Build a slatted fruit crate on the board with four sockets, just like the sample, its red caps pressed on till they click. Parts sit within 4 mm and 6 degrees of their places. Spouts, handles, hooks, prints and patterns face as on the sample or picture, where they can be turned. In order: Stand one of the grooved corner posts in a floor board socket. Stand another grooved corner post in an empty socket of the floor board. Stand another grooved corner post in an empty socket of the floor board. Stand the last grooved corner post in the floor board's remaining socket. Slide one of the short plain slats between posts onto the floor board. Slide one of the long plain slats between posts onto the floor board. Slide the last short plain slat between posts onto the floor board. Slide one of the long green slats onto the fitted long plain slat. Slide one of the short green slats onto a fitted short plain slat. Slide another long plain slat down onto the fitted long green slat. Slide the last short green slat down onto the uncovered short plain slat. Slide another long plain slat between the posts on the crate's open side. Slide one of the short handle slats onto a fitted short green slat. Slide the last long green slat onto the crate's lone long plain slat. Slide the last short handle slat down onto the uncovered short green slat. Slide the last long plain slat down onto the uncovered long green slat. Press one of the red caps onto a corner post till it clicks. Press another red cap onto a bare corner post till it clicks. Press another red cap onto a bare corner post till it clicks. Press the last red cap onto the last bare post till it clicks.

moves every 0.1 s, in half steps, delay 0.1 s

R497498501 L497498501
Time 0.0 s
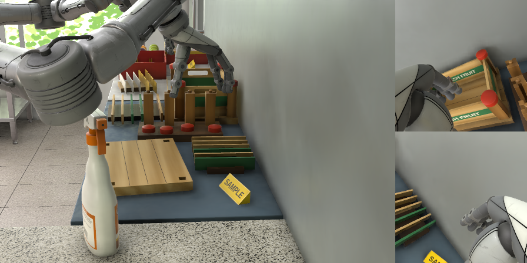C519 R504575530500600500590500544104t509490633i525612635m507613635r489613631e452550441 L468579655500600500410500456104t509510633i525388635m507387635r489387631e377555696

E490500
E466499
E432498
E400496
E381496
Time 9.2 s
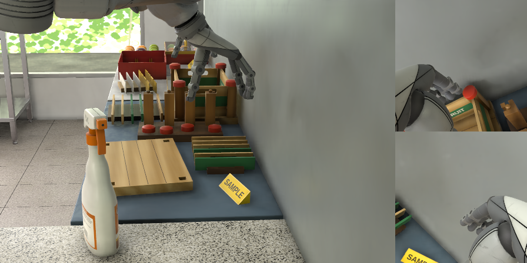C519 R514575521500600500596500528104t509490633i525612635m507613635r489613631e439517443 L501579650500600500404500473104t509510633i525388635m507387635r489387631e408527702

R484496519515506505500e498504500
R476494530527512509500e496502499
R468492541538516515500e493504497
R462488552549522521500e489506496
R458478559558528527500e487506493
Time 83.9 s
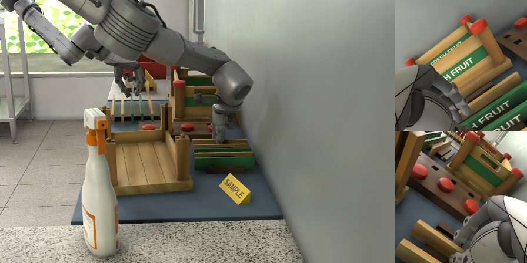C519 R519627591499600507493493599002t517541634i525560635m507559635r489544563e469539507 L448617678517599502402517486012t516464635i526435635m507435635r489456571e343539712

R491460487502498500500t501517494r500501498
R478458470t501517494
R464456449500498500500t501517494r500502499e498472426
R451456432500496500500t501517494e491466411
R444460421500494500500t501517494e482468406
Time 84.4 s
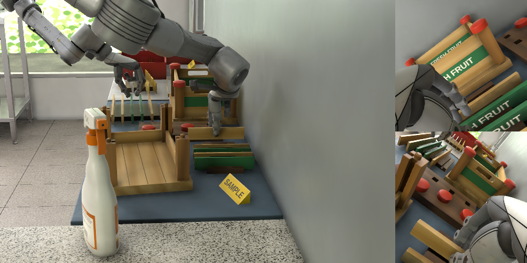C519 R514616584500600507491493599002t517541634i525560635m507559635r489547560e469531489 L448617678517599502402517486012t516464635i526435635m507435635r489456571e343539712

R441464417500494502500t501517494e476470408
R439464417500494502500t501517494e471466411
R439464417500494502500t501517494e467464415
R441464417500494502500t501517494e465460419
R440466419500494502500t501517494e464458425
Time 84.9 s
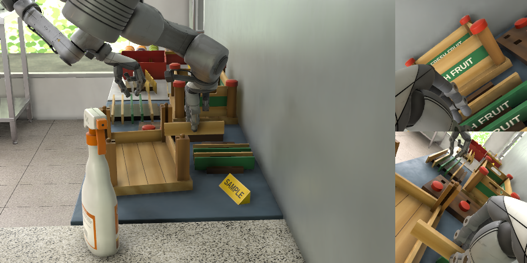C519 R499606562500600507486493599002t517541634i525560635m507559635r489547560e460521465 L448617678517599502402517486012t516464635i526435635m507435635r489456571e343539712

R440466419500494502500t501517494e460452426
R441466417500494502500t501517494
R441466417500494502500t501516494i499492497m498491495
R440466419500494502500t501516494
R446470429500494502500t501517494
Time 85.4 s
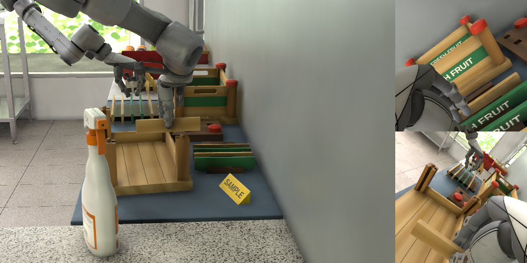C519 R484597541499600507481493598002t517541634i526560635m506559635r489547560e448507446 L448617678517599502402517486012t516464635i526435635m507435635r489456571e343539712

R457476442t501517494m500492496
R471490459t501517493
R484508477500498502500t500517493
R491516491t500517494
R496508498t500517494
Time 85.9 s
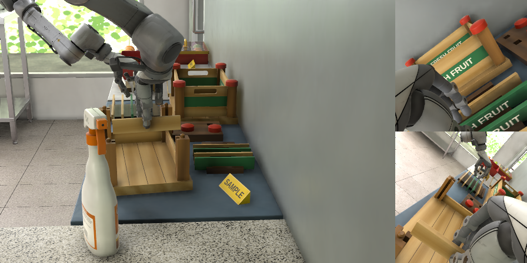C519 R475595530498600507479493597002t517541634i526560635m506559635r489547560e442502440 L448617678517599502402517486012t516464635i526435635m507435635r489456571e343539712

Rt500517494
Rt500517494
Rt500517494
Rt500517494
Rt500517494 L498498500
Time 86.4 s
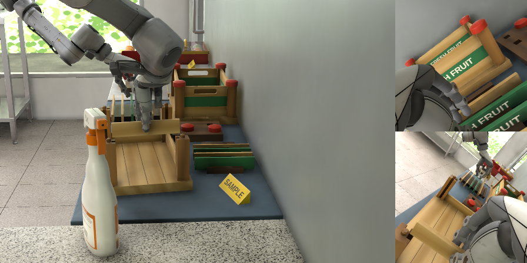C519 R475595529498600507479493597002t517541634i526560635m506559635r489547560e442502440 L448617678517599502402517486012t516464635i526435635m507435635r489456571e343539712

R500500502t500517494
Rt500517494
Rt500517494
Rt500517494
Rt500517494
Rt500517494
R496496502498498504500t500517494
R496496502495498508500t500517494
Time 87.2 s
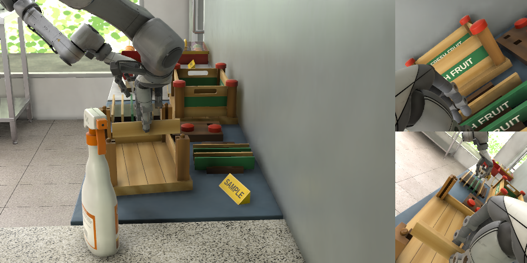C519 R475596530498600507479493597002t517541634i526560635m506559635r489547560e442502440 L448617678517599502402517486012t516464635i526435635m507435635r489456571e343539712

R496500502495498510500t500517494
R498506500495498508500t500517494
R498510500498498506500t500517494
R500512502498500506500t500517494
R502512502500500502500t500517494
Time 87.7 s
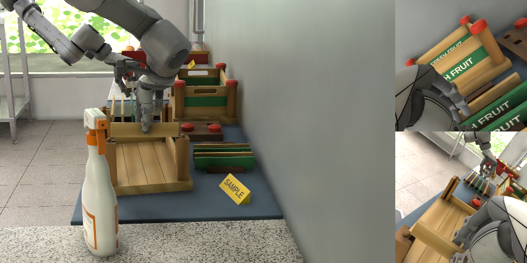C519 R475597530490599503478495597002t517541634i526560635m506559635r489547560e445505443 L448617678517599502402517486012t516464635i526435635m507435635r489456571e343539712

R504510502500500496500t499517494
R500510502501500490500t499517494
R496510502503500490500t499517494
R494506498503500492500t499517494
R496506496500500494500t499517494
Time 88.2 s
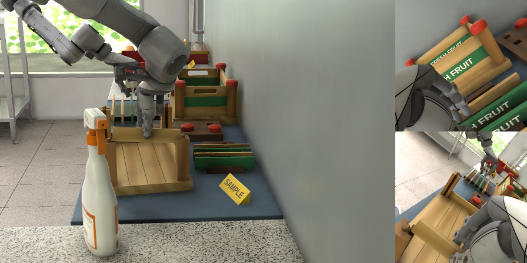C519 R475600530495600505477495597002t517541634i526560635m507559635r489547560e444506443 L448617678517599502402517486012t516464635i526435635m507435635r489456571e343539712

R496506496500500494500t499517493
R496506496502500494500t499517494
R496506498t499517494
R494506501500500496500t499516494
Rt499517494
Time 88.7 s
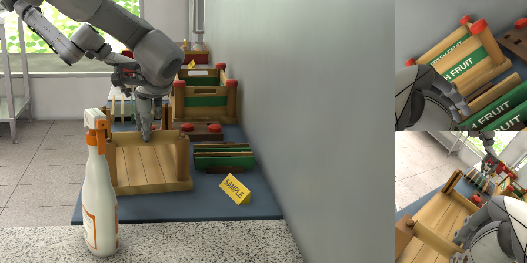C519 R475602530499600505477495597002t517541634i526559635m507559635r489547560e443507442 L448617678517599502402517486012t516464635i526435635m507435635r489456571e343539712

R496500502t499517493
Rt499517493
Rt499517493
R498500500t499517494 L500500500
R498512500t499517494 L514504501e518502501
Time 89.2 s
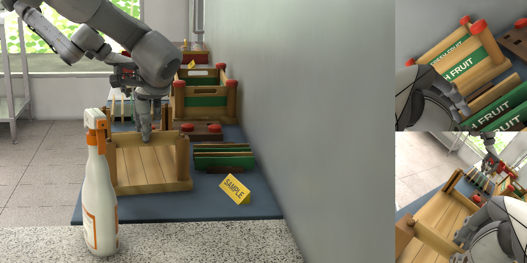C519 R475602530500600505477495597002t517541634i526559635m507559635r489547560e443507442 L448617678517599502402517486012t516464635i526435635m507435635r489456571e343539712

R498528500t499517494e507516511 L526510502e530508498
R498544500t499517494m500493497 L532520503500502498500
R500554500t499517494 L526530502
R498558500t499517494 L512534501
R496556500502500498500t499517494m499492496 L502532498
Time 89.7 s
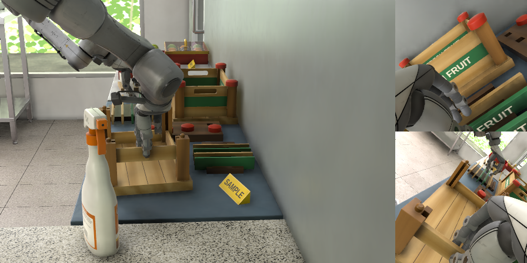C519 R475614530499600505477495597002t517541634i526559635m507559635r489547560e444514445 L455623678517598502402518487012t516464635i526435635m507435635r489456571e348544710

R496548500t499517494 L496524500
R498538500t499517494 L498514500
R498526500t499517494 L498506502
R498516500t499513495i499495498m499494497 L498504502t500498500i500501500m500501500
R498506500t500504499i500498499m500498499 Lt501495500i500505500m500504500
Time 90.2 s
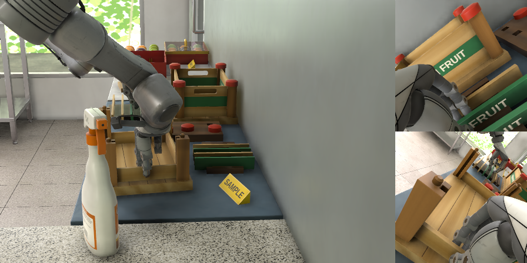C519 R475624530500600506477494597002t517541634i526559635m507559635r489547560e443521447 L455627678518598502402518487011t516462634i526435635m507436635r489456571e348547707

Rt500499500i500501500m501500500 L498500500
Rm500501500 Lt501495500i500505500m500504500
R498498500t500499500i500501500m500501500 Lt500499500i500501500m501500500
Ri500501500m500501500 Lt501492497i499503498m500503498r500500499
R500494500t500497500i500503500m500503500 L498496500t502485494i498506497m499506497r500500497
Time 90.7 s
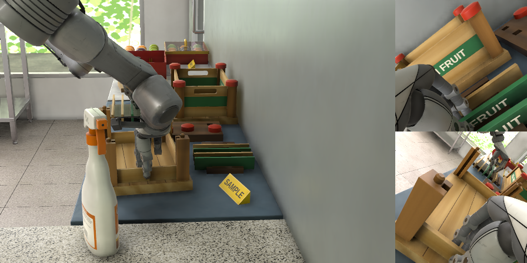C519 R475624530500600506477494597006t517538634i526561635m507561635r489547560e443521447 L455627678518598502402518487005t517460635i526439636m507438635r489456571e348547707

R500480500 L498486500t502481492i498509496m499508496
R498462500m500503500r500499501 L498472500t502483493i498509497r500500497
R498440500500502500500i500502500m500502500r500498505 L498464498t501484494r500500497
R504422500r500497507e507446485 L499460494t501484494r500500497e512476519
R519412508498504500500m500501500r500498507 L504460470t501484494r500500497
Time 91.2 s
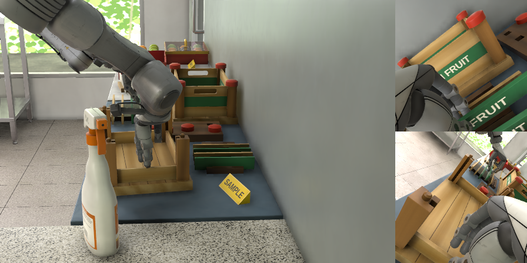C519 R475612530500600506478494597012t516536634i526565635m507565635r489545565e443513444 L455621678518598502402518487002t517458634i525439635m507439634r489456566e348543710

R537410513498510500500r500499505 L511460443500498502500t501484494r500499497
R561426519498516502500r500500504 L517464415t501484494r500499497
R580448525498520502500r500500502 L520468401500498502500t501484494r500499497e552534474
R592472530498522502500 L523474394500498502500t501484494e559540465
R598488532496526500500 L523474394t501484494r500499498e562544455
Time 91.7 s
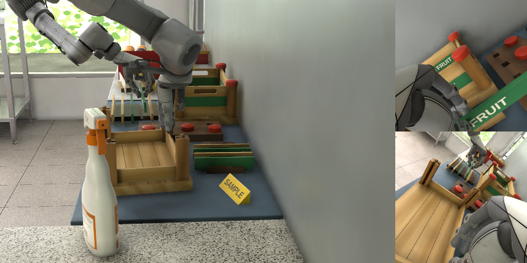C519 R493596535500600504492496600013t516536634i526565635m507565635r489544571e450507447 L460612656516599502402517485002t517458634i525439635m507439634r489455562e359549706

R600496532496526500500 L521476395500498502500t501484494e561548447
R596498530496524500500 L519474393500498502500t501484494r500499499e565548441
R582500527498522500500 L519474393t501484494e568546435
R564506521498518498500 L521474393500500502500t501484494e568542429
R537518513498510498500 L521474395500498504500t500484494e569538423
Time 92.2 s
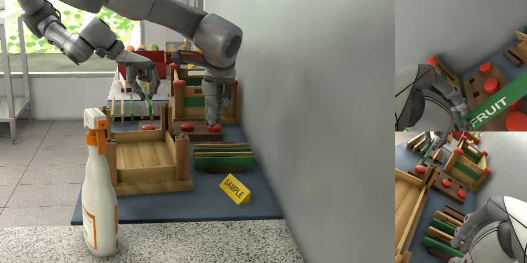C519 R516596543499600501513499599013t516536634i526565635m507565635r489544571e460512459 L466606628515599503402515484002t517458634i525439635m507439634r489454560e375561690

R516524505498504498500 L521474395t500484494e569532419
R502518500 L521474395t500484494e567528417
L519474393498498502500t500484494e565522413
L519474395t500484494e564516409
L521474395500498502500t500484494e560510405
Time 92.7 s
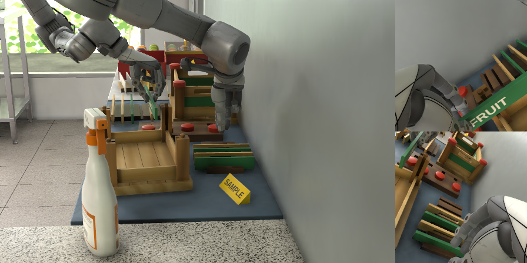C519 R519600543500600500515500599013t516536634i526565635m507565635r489544571e461514461 L471600600512599502402513482002t517458634i525439635m507439634r489454560e392568667

L521476397t500484494e558506402
L521474395500498502500t500484494e554500402
L521474397t500484494e552494402
L518474399498498500500t500484494e546488405
L515478413498498500500t500484494e537486419
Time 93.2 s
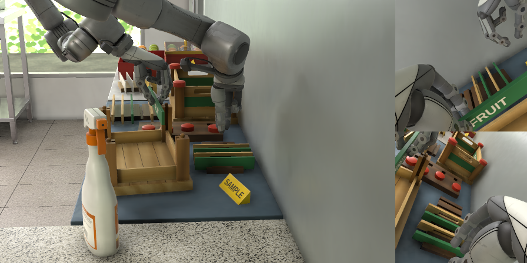C519 R519600543500600500515500599013t516536634i526565635m507565635r489544571e461514461 L477594575511599503403511481002t517458634i525439635m507439634r489454560e403569647

L512484433t500484494e529484436
L505500460t500484494e521488466
L501512482t500484494e515490489
L498512496t499484494e508494499
Lt499484494
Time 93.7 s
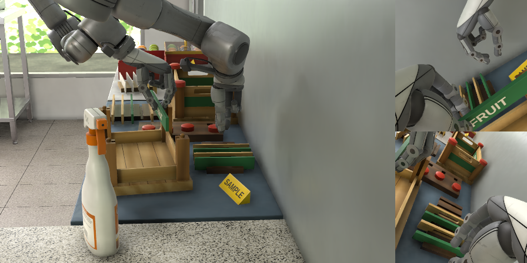C519 R519600543500600500515500599013t516536634i526565635m507565635r489544571e461514461 L480594562511599503403511480002t517458634i525439635m507439634r489454560e410565633

R496498502 Lt499484494
Lt499484494
L498498502t499484494
Lt499484494
L498498504t499484494
R496496504 L498498506t499484494
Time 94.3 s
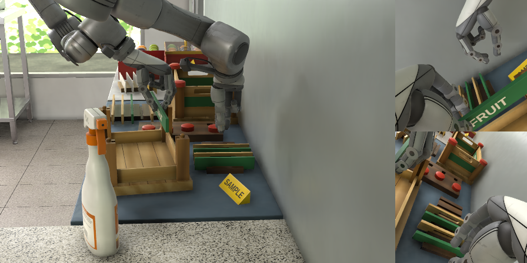C519 R518600543500600500515500599013t516536634i526565635m507565635r489544571e461514461 L480594562511599502403511480002t517458634i525439635m507439634r489454560e410565634

Lt499484494
Lt499484494
Lt499484494
Lt499484494
L502498502t499484494
L514496505498500500500t499484494
L527496508496502500500t498484494
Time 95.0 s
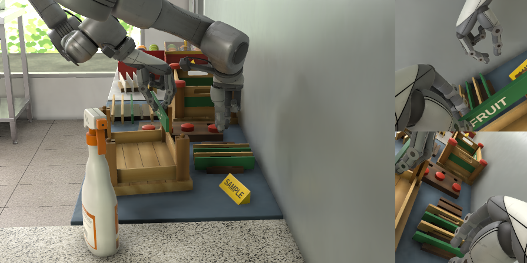C519 R518600543500600500515500599013t516536634i526565635m507565635r489544571e461514461 L480594563511599502403511480002t517458634i525439635m507439634r489454560e410565634

L537496511494502500500t498484494
L535500509494502500500t498484494i499508497
L526504506496502500500t498484494
L514508505t498484494
L502512504496502498500t498484494
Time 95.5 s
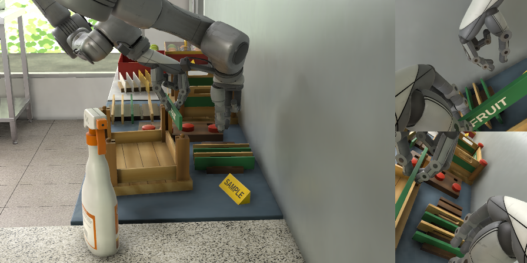C519 R518600543500600500515500599013t516536634i526565635m507565635r489544571e461514461 L489595564510599498402510481002t517458634i526439635m507439634r489454560e413563635

L498514506t498484494
L495512508500500500500t498484494
L497510508504500500500t498484494e508496503
L500508504504500500500t498484494
L500506502504500500500t498484494
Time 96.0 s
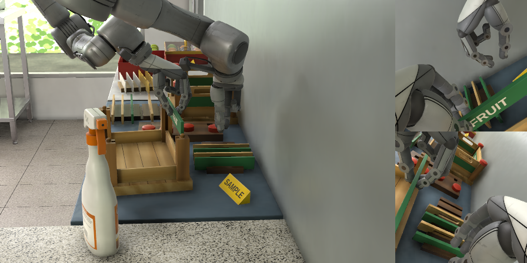C519 R518600543500600500515500599013t516536634i526565635m507565635r489544571e461514461 L489598565510599498402510482002t517458634i526439635m507439634r489454560e412564637

L496506502504500500500t498484494
L494506500504500500500t498484494
L494506500t498484494
L496504500502500500500t498484494
L498504500502500500500t498484494
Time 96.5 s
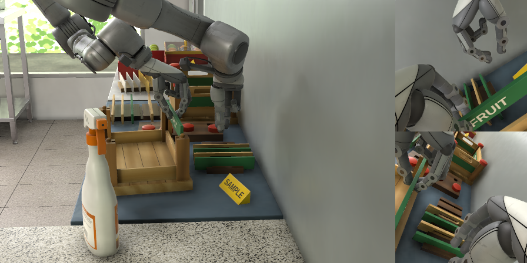C519 R518600543500600500515500599013t516536634i526565635m507565635r489544571e461514461 L489600565510599501402510482002t517458634i526439635m507439634r489454560e412564636

L500504498502500500500t498484494
Lt498484494
Lt498484494
Lt498484494
Lt498484494
R498496506 L500504502t498484494
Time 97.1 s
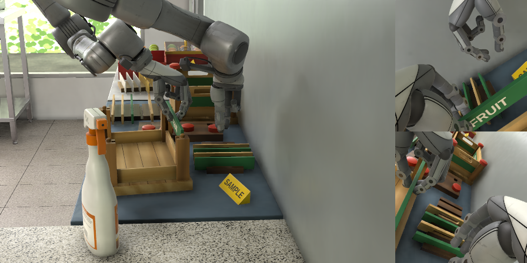C519 R518600543500600500515500599013t516536634i526565635m507565635r489544571e461514461 L489601565510600503402510482002t517458634i526439635m507439634r489454560e413564635

R499494516502498500500 L500516502t498484494
R499498532504494498500 L498528502t497484494
R502512550508490499500 L498542502t497484494
R503528564510486499500 L498546504t497484494
R504540575512484499500 L498540504t497484494e496500496
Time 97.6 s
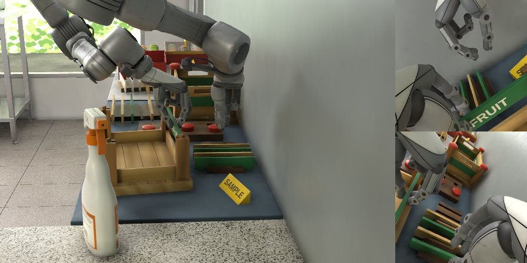C519 R519602551500600505509495599013t516536634i526565635m507565635r489544571e463520467 L489609565510600503402510482002t517458634i526439635m507439634r489454560e411565634

R504544579512484499500 L500528502500498498500t497484494e500498496
R502544578512486499500 L500518502t497484494
R500540568512488499500 L498510502500500500500t498491497i499504499m500504499
R502532552508490499500 Lt500499500i500501500m500501500
R501526536506492498500 L498500502t500501500i500499500m500499500
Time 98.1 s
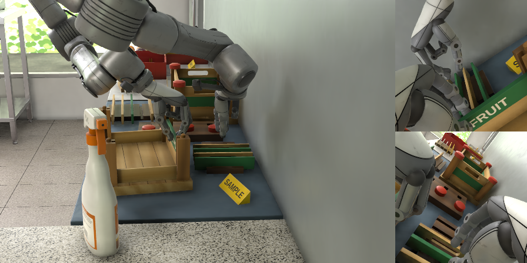C519 R520613570499599515496485599013t516536634i526565635m507565635r489544571e466532485 L489614565510599503402510482003t517458634i526439635m507439635r489454560e410565633

R498520520
R497516508 Li500499500m500499500
L498498502t500501500i500498500m500498500
L498488502t500502500i500497500m500497500
L498470502i500498500m500498500
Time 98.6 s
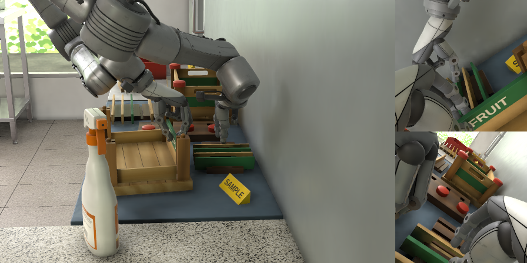C519 R520618574499598517494483598013t516536634i526565635m507565635r489544571e466535489 L489614565510599503402510482007t517461634i526437635m507437635r489454560e410565633

R498498502 L498448502m500501500
L496426506t500502500m500500501r500502505
L493414517r500503507e518486520
L487412537i500499500m500499500r500503507e515486537
L481428563m500499500r500501506e501494556
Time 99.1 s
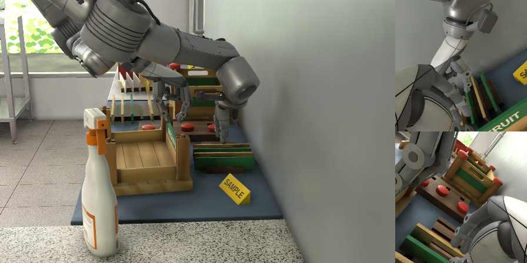C519 R520618574499598517494483598013t516536634i526565635m507565635r489544571e466535489 L489598568510599503402510481011t516463634i526436635m507436635r489456566e413563638

L473462588e482504577
L467496604500502502500e465510589
L467516608e452508594
L469524608r500500501e448504592
L467528606e444500592
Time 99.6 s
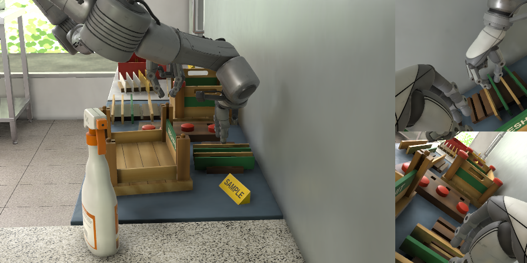C519 R520618574499599517494483598013t516536634i526565635m507565635r489544571e466535489 L482593591510600502402510483012t516464634i526435635m507435635r489457571e403565661

L467528606500502502500
L467524606
L467524606e437482585
L467526606e437476583
L469526606500502500500e435472579
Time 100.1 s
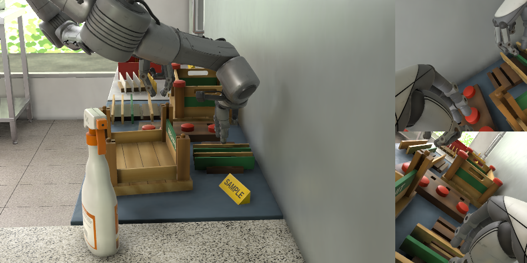C519 R520618574499599517494483598013t516536634i526565635m507565635r489544571e466535489 L474600619509600502402509484012t516464634i526435635m507435635r489457571e386562684

L469526604500502502500e436468573
L469526604e436464567
L467526604e437460563
L467526604500502500500
L469524606
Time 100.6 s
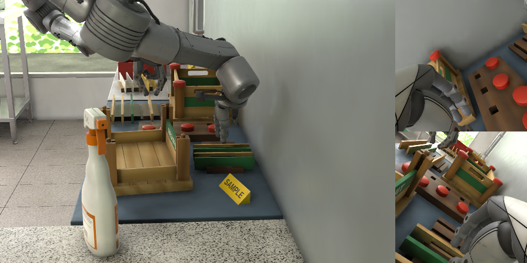C519 R520618574499599517494483598013t516536634i526565635m507565635r489544571e466535489 L466608647508600501401508485012t516464634i526435635m507435635r489457571e368552702

L469524604
L469524604500500500500e450454542
L470522594e459456537
L475518578500500500500
L481516555
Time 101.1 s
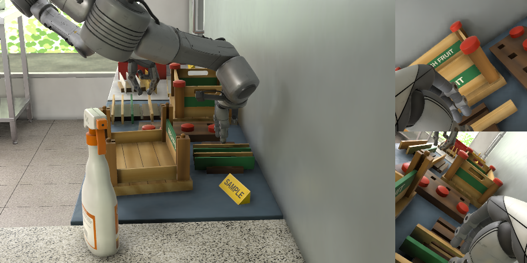C519 R520618574499599517494483598013t516536634i526565635m507565635r489544571e466536489 L459613671508600501401508486012t516464634i526435635m507435635r489457571e356543711

L489518531
L495516514
hold
L498500500
hold
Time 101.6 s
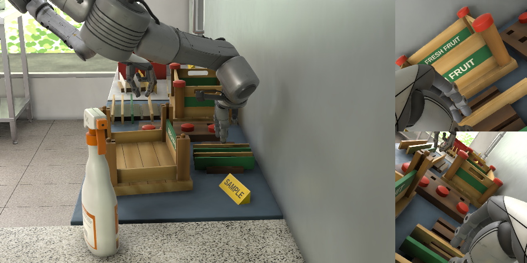C519 R520618574499599517494483598013t516536634i526565635m507565635r489544571e466535489 L457618679507600501401508486012t516464634i526435635m507435635r489457571e352541712

hold
hold
hold
R498498496 L498498496
L499498494
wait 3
R498514500
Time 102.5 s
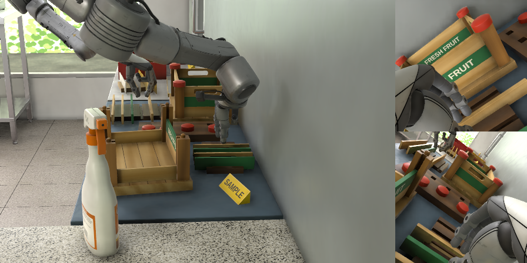C519 R520618574499599517494483598013t516536634i526565635m507565635r489544571e466535489 L457618679507600501401508486012t516464634i526435635m507435635r489457571e352541712

R498530502502498500500e500514528
R496540502
R498538500
R496530498
R498516498
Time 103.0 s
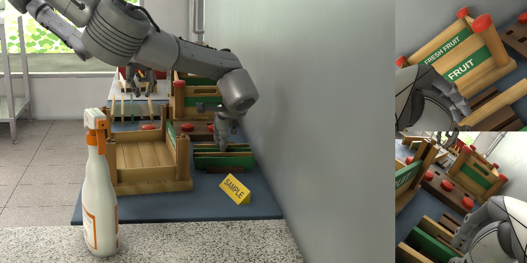C519 R520626575498598518493482598013t516536634i526565635m507565635r489544571e465540495 L457618679507600501401508486012t516464634i526435635m507435635r489457571e352541712

R498508498
hold
hold
hold
Rt500500501i500499500m500499500
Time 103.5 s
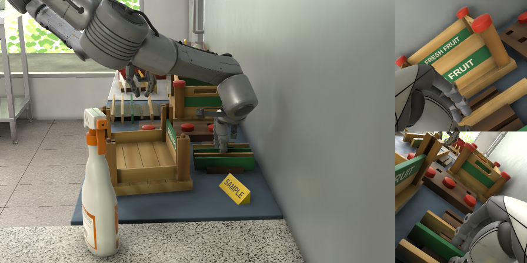C519 R520627575499598518493482598012t516537634i526565635m507565635r489544571e465541495 L456618679507600501401508486012t516464634i526435635m507435635r489457571e352541712

Rt501504500i500496500m500496500
hold
Rt501505500i499495500m500497501
Rt500500501i499495500m500496501
Rt500501500i500499500m500501500
